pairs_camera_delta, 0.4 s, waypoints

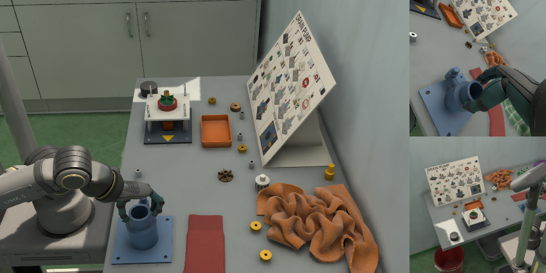R -140 167 935, 2 77 64, 93 -25 28, 47, tips 13 9 104, 18 69 105, 4 69 105. Base. Camera 809, -1 -77 -63

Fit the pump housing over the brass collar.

position x=+0 y=+1 z=+1 rotation rx=+0.0 ry=-0.3 rz=-0.4 grip=-22 thumb thumb_x=+1 thumb_y=+24 thumb_z=-4 index index_x=-1 index_y=-17 index_z=-2 middle middle_x=+0 middle_y=-10 middle_z=-1 | base forward=+1 left=-1 turn_left=+0.0
